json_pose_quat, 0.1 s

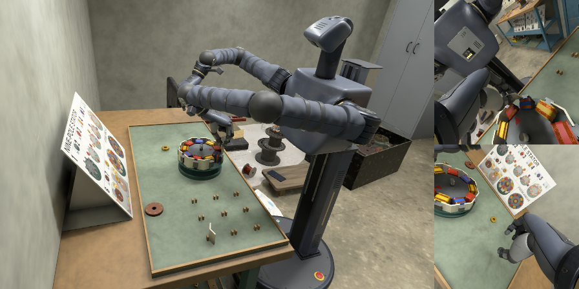R 480 -289 175, 0 1 -100, 92 39 0, 20, tips 15 22 124, 15 72 126, 6 44 74, -10 40 66, -21 39 59. L 420 -21 134, -17 8 -98, 91 -36 -19, 0, tips 15 -41 124, 23 -53 125, 6 -53 125, -10 -42 56, -22 -42 51. Base. Camera 795 808 628, -34 -81 -48, -93 34 9
{"right": {"position": [0.480, -0.289, 0.175], "rotation": [0.001, -0.553, -0.833, -0.003], "gripper": 0.020, "thumb": [0.015, 0.022, 0.124], "index": [0.015, 0.072, 0.126], "middle": [0.006, 0.044, 0.074], "ring": [-0.010, 0.040, 0.066], "little": [-0.021, 0.039, 0.059]}, "left": {"position": [0.420, -0.021, 0.134], "rotation": [0.082, -0.822, -0.561, 0.050], "gripper": 0.000, "thumb": [0.015, -0.041, 0.124], "index": [0.023, -0.053, 0.125], "middle": [0.006, -0.053, 0.125], "ring": [-0.010, -0.042, 0.056], "little": [-0.022, -0.042, 0.051]}, "base": [0.000, 0.000, 0.000]}

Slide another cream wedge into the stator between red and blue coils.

{"right": {"thumb": [0.015, 0.023, 0.124], "middle": [0.006, 0.043, 0.074], "ring": [-0.010, 0.040, 0.065]}, "left": {"position": [0.420, -0.021, 0.131], "rotation": [0.078, -0.823, -0.562, 0.042], "thumb": [0.017, -0.054, 0.119], "index": [0.022, -0.046, 0.123], "middle": [0.005, -0.047, 0.122], "ring": [-0.010, -0.042, 0.057], "little": [-0.021, -0.041, 0.051]}}
